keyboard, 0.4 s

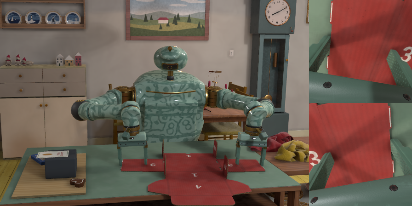R -83 530 1555, 5 100 -1, -100 5 -2, 91. L 396 529 1564, -6 100 -1, -100 -6 -1, 91. Base. Camera 545, 0 18 98, 100 -1 0

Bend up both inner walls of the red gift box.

R> d1 r15 x1 L> a2 r15 x1
